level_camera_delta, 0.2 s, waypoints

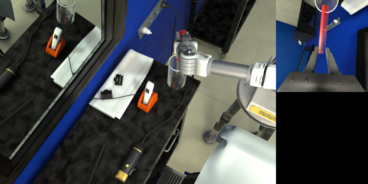R 127 969 757, 1 51 86, -100 0 1, 26. Camera 1321, -4 88 47, 100 5 0

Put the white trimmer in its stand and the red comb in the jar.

R500590500500500500492
